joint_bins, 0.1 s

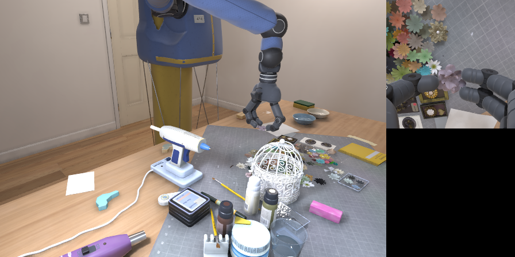R joints 102 46 -121 99 -67 4 -31, 773 -345 825, 1 0 -100, -99 12 -1, 30, tips 0 -28 159, 15 25 160, -15 24 160. Torso joints 678. Camera 1228 -1184 1205, -65 66 -39, 71 70 1

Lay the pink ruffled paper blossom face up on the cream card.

128 137 128 136 126 124 140 26 128 128 128 128 128 128 128 128 128 128
